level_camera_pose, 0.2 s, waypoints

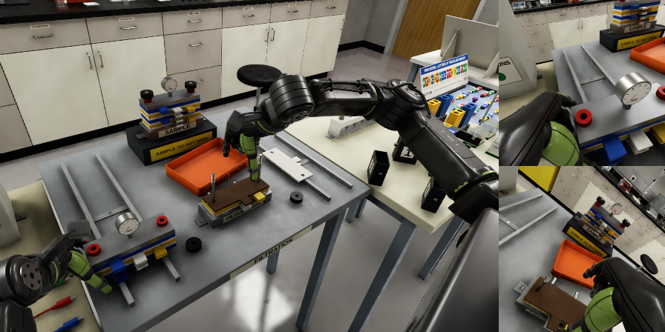R 6 423 579, -3 100 -1, -61 -1 79, 62, tips 15 -6 125, 15 99 126, 6 44 74, -10 40 66, -22 39 60. L -256 541 383, 40 86 31, 61 0 -79, 70, tips 15 12 123, 15 -104 124, 7 -43 74, -10 -40 66, -22 -39 59. Camera 564, 4 59 80, 100 -7 0
R501606395497600499439499579062t500500500i500500500m500500500r500500500l500500500 L436635346540586531561500421070t500500500i500500500m500500500r500500500l500500500

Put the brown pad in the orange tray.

R502613396499600500439500579062i500501500 Lt500501500
